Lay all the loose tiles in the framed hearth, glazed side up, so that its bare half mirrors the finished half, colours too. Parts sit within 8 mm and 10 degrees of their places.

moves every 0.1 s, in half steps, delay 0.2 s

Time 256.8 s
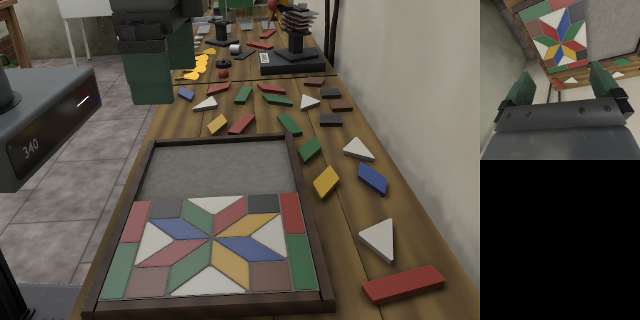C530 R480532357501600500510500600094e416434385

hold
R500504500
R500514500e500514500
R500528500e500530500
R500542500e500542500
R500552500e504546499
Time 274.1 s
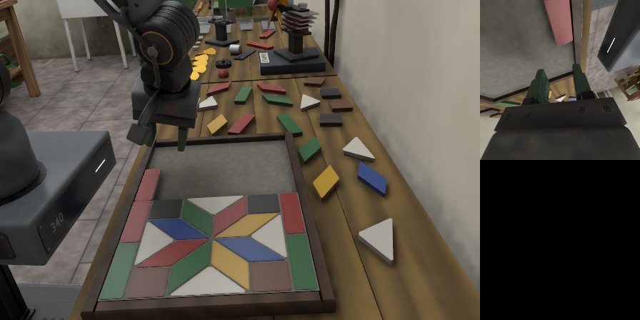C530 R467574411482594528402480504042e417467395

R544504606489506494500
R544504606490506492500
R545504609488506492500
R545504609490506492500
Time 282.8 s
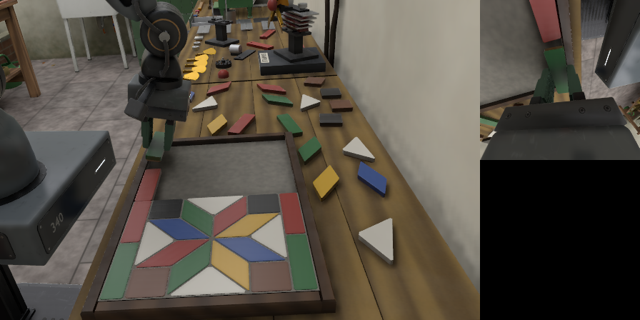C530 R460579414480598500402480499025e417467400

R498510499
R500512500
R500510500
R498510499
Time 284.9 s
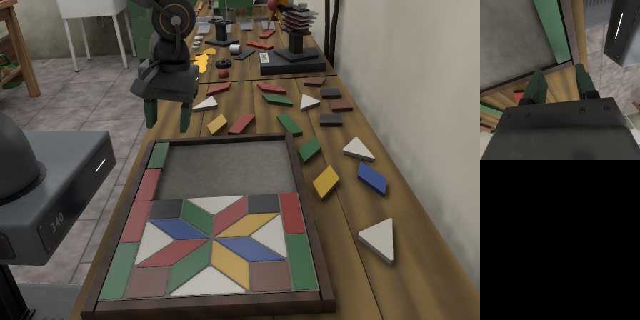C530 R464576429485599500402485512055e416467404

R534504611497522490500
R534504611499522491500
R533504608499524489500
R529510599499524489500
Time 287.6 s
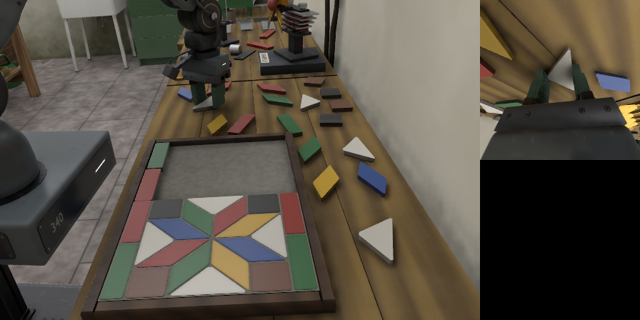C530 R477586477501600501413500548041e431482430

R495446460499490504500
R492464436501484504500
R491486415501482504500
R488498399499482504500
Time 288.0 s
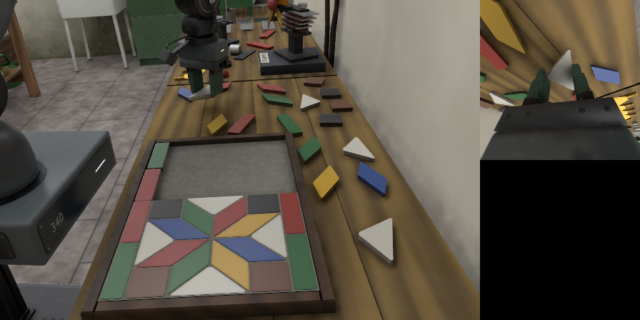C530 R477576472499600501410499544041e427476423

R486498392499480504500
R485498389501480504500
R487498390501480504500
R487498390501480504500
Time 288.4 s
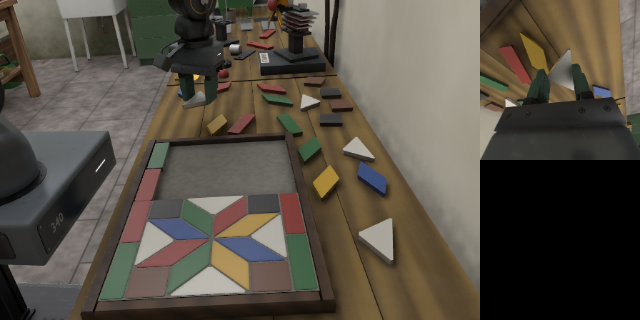C530 R475575453497600501406497533041e424471415

R487498390499480504500
R488500388499480504500
R487500390501480504500
R488508399501482504500
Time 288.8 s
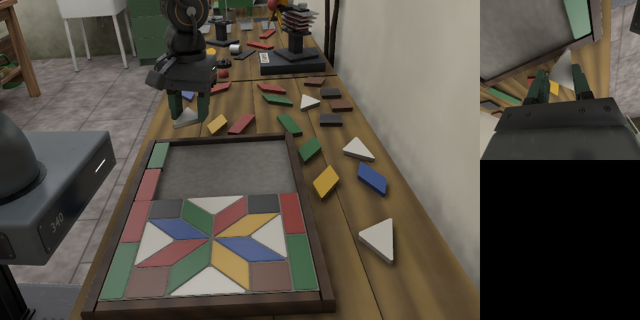C530 R472575430494600501402494519041e419468405

R488516411501482504500
R492520430499484504500
R494516449499486502500
R496510473499492502500
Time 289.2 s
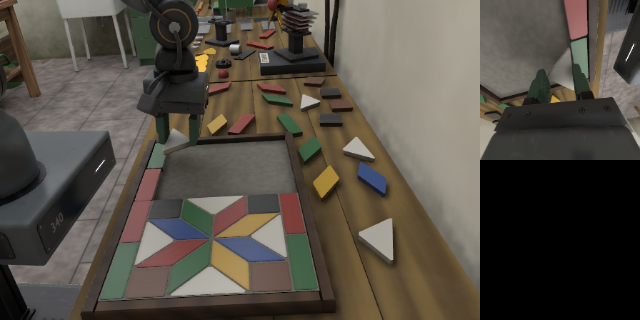C530 R470577407491600501401491504041e417467398

hold
hold
hold
R502500501
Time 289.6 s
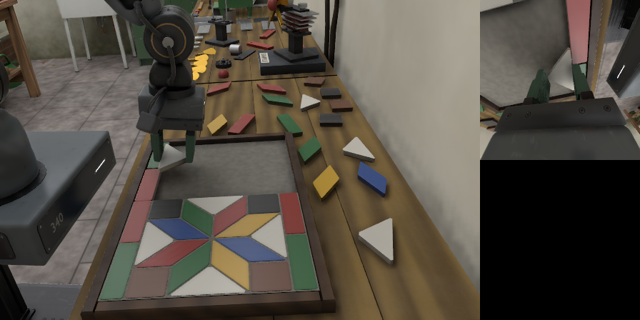C530 R469579402490599500401490499041e418467397

R502504501
R500508500501500498500
R500512500
R500512500
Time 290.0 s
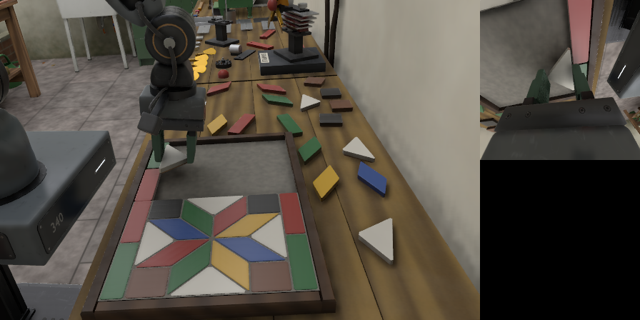C530 R469579403490599500401490499041e418467397

R500512500
R498510499
R498510499
R498508499500500500510
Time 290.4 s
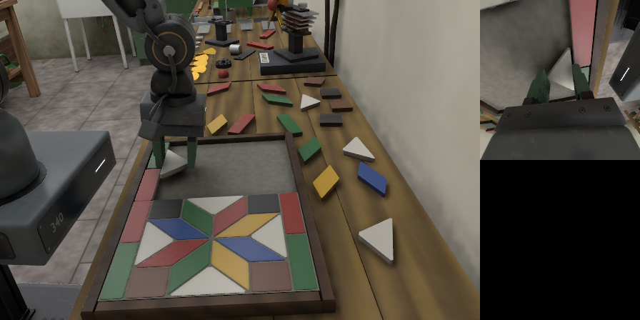C530 R469582403490600500400490499041e421468397

R497504501500500500504
hold
R500500500
hold
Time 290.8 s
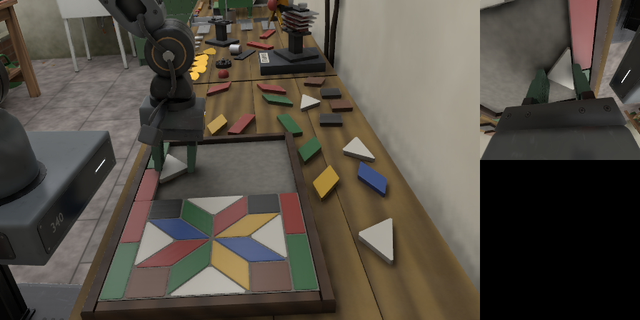C530 R469583403490600500400490499051e421468397

hold
hold
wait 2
R500486500
R501470503500500500493
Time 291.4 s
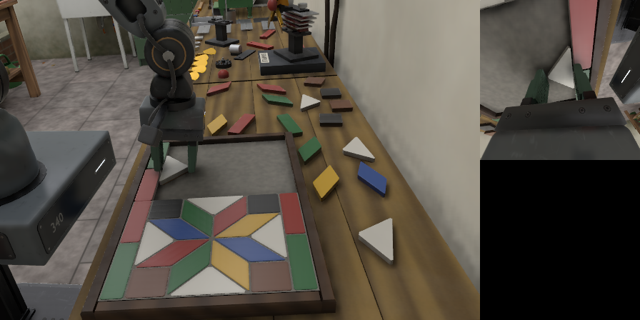C530 R469583403490600500400490499045e421468397

R511464517501506498500
R522470535499512497500
R536484555497516497500
R547496573498520495500
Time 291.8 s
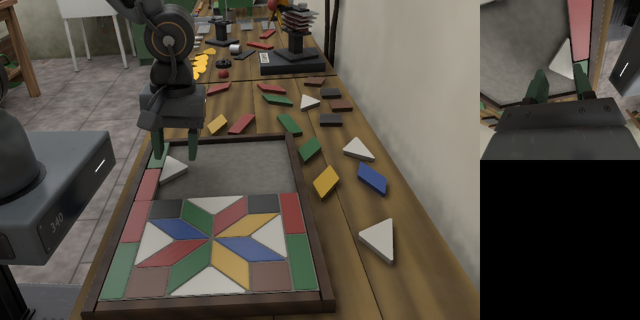C530 R470578405491600501400491502045e418467397

R557502587500522494500
R561502595500522494500
R562502595500520494500
R562504595500520494500
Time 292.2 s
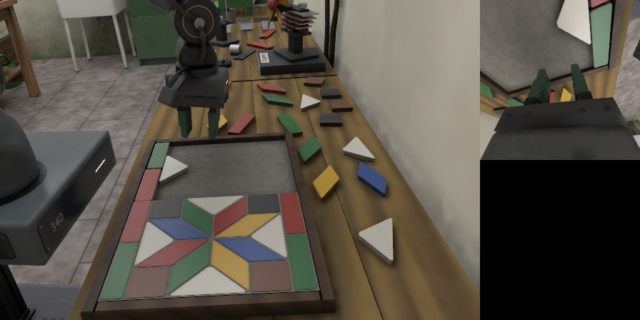C530 R480577421495600500401495516038e423469402

R555510587500522494500
R549516578500522494500
R539518560502518494500
R528516541501514496500
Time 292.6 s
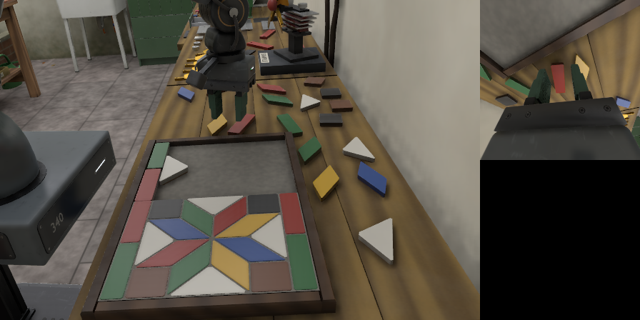C530 R493578442499600500405499533038e434476413

R516510522
hold
hold
hold
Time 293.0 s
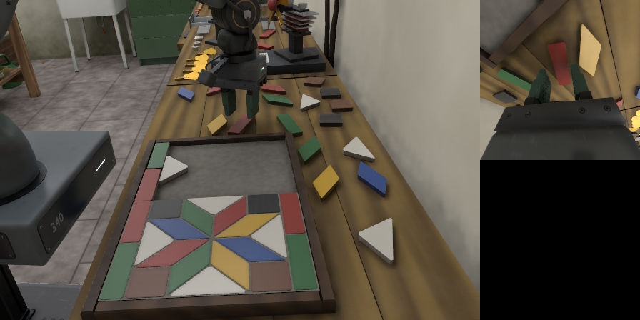C530 R497581448500600500408500538038e437479417

hold
R500512500
R500524500
R500528500
R500522500
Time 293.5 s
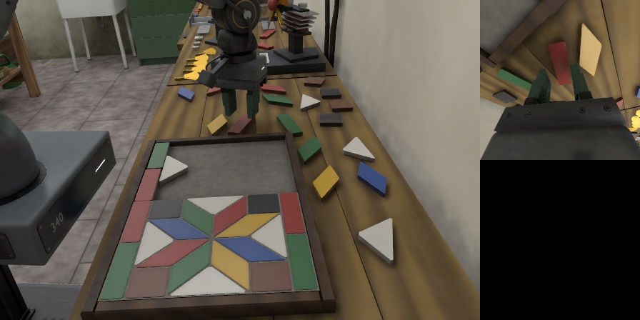C530 R497581447501600500408500538038e438479417

R500512500
hold
hold
R500500500500500500482
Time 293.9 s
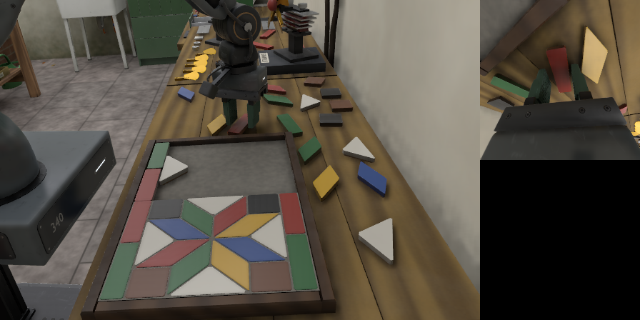C530 R497586448501600500408500538038e440481418

hold
hold
hold
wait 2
R500496500
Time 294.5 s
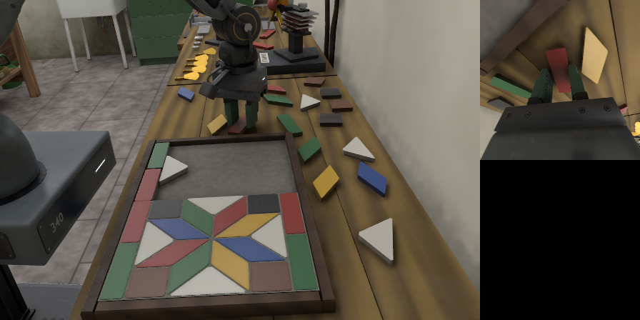C530 R497586448501600500408500538026e440481418

R500480500500500500493
R500462500
R502452501
R501468498
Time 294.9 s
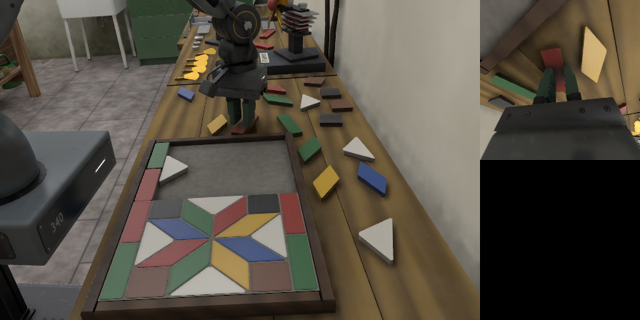C530 R497584448500600500408500538018e439481417

R501488498
hold
R500500500500500500524
R503508499
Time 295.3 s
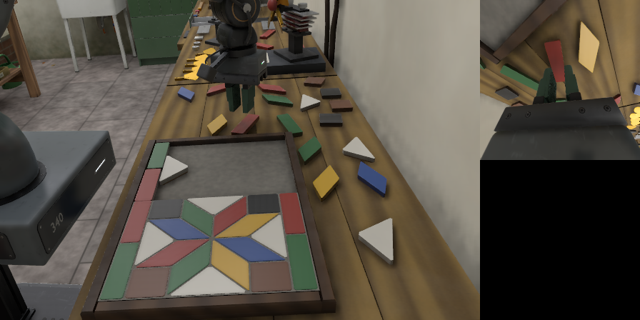C530 R497578447501600500408500538018e436478416

R508518496500502500500
R508518496
hold
hold
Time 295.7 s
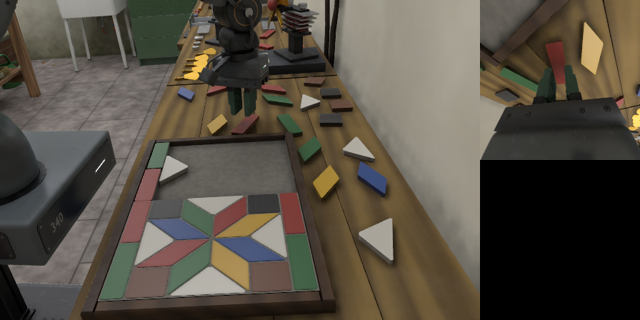C530 R498580447501600500408500539023e437479416

hold
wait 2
R501512503
R501524503500502500488
R502528501
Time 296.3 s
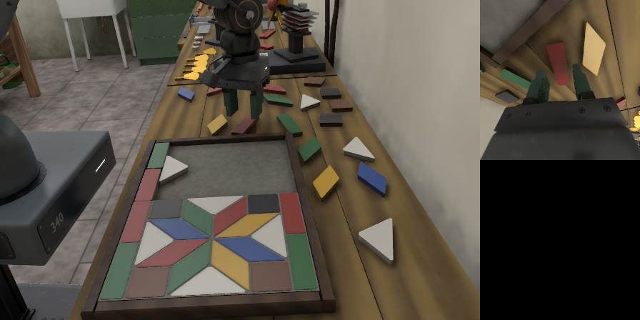C530 R498581447501600500408500539042e438480416

R500522500
R500514500
hold
hold
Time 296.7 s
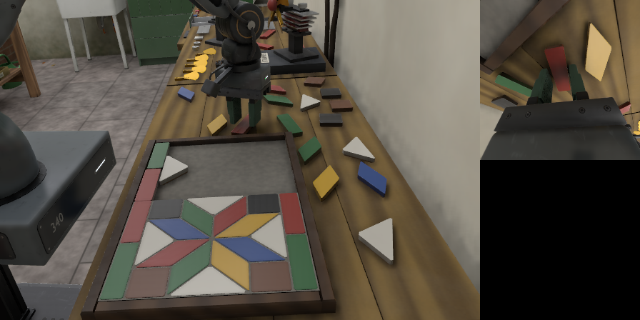C530 R498586447501600500408500540030e441482418

R500498500500500500489
hold
hold
hold
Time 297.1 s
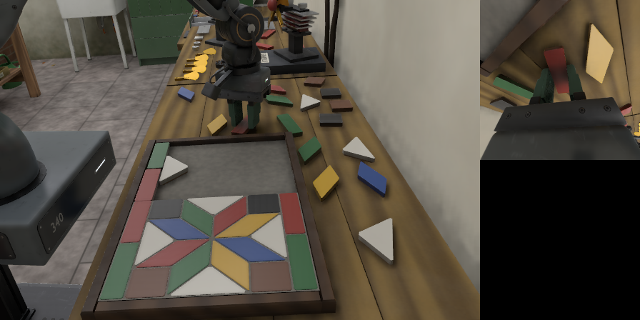C530 R498586447500600500408500540025e441482418

R500496500500500500493
R500480500
R500460500
R500448500
R501446496
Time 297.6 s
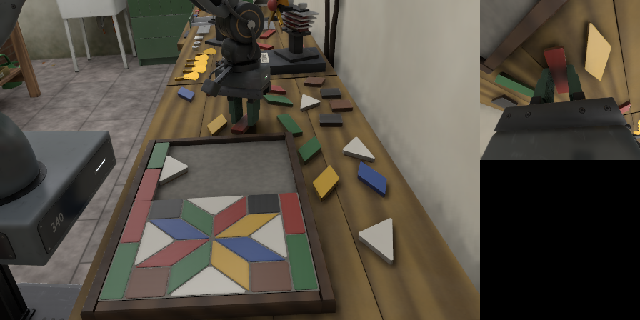C530 R498582447501600500408500540025e439480417

R504462482501494498504
R510484465499490496500
R515498444500486494500
R520498424498482493500
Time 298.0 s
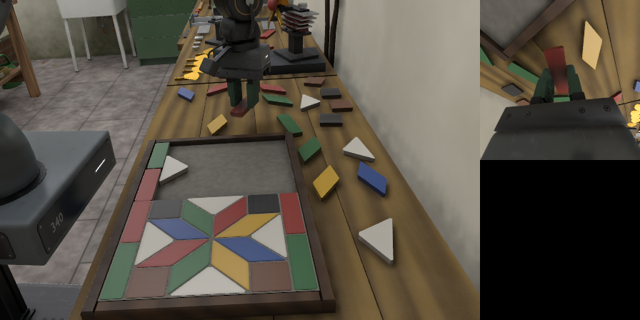C530 R499575444502600500407502537025e435477414

R522496410499482491500
R524498405499482491500
R524500400499482491500
R523498402497482490500
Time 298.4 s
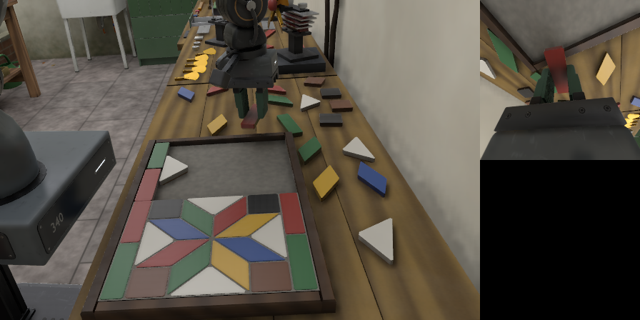C530 R503574429507600501404507526025e435475409

R523498402497482490500
R524500405496482492500
R524510413496482492500
R520518424497482490500
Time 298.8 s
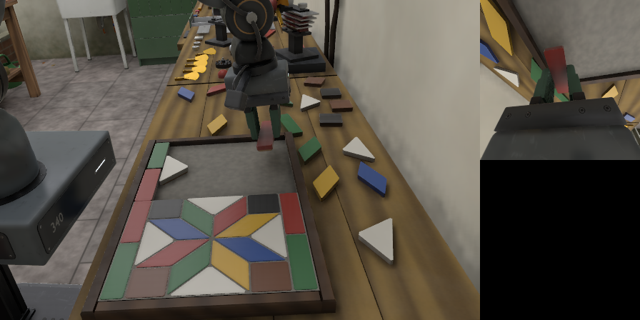C530 R509574406514599501402514511025e435474399

R514520439496486492500
R510516457498490495500
R507510479499494497500
R503504492
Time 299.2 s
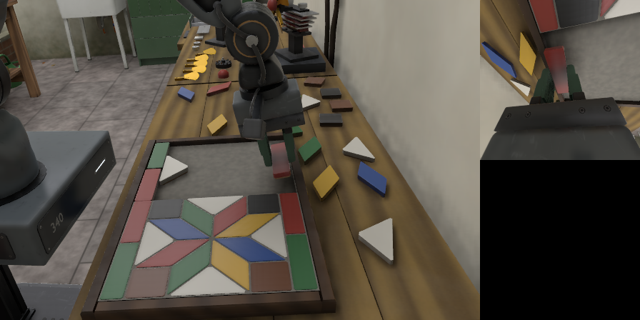C530 R512578394519598500402519501025e437476395

hold
R500498500
hold
R502504501499498497500
R502508501499498496500
R502510501499500496500
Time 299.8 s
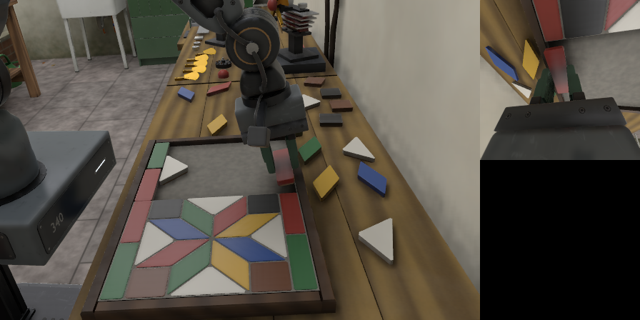C530 R513579392520598500402520499025e438476393

R502510501501500496500
R500512500
R500512500500500500500
R501512498
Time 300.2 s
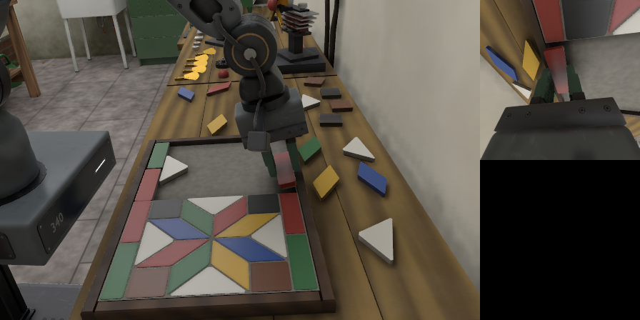C530 R514581392523597501403523498025e439477393

R503510499500500500510
R503508499500500500504
R503502499
hold
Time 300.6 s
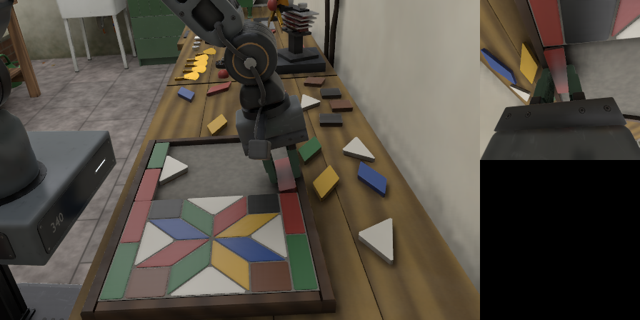C530 R514583392522597500403522499025e440478393

hold
hold
hold
hold
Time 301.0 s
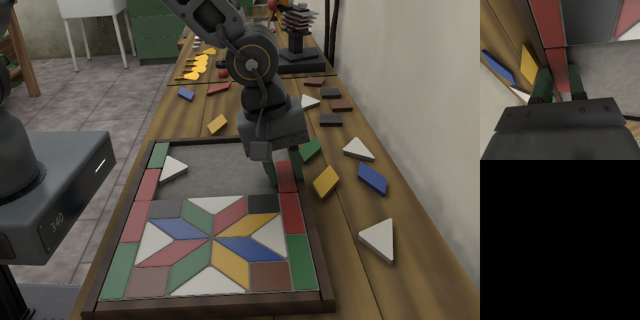C530 R514583392522597500403522499029e441478393

R500486500
R504470501499498502518
R521462501498490506500
R546466501497482509500
R576482501495474513500
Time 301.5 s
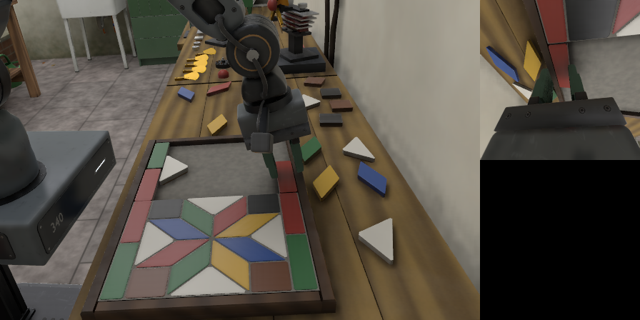C530 R515579392522598500402522497029e439477393

R599496502494468517500
R607512503496466518500
R601518503498466518500
R580520500499470515500
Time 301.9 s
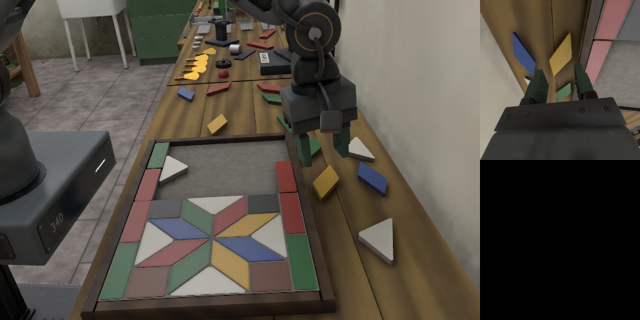C530 R534577392509600500404509474047e454490394

R557520501499476510500
R530512500
R513504500500496500500
hold
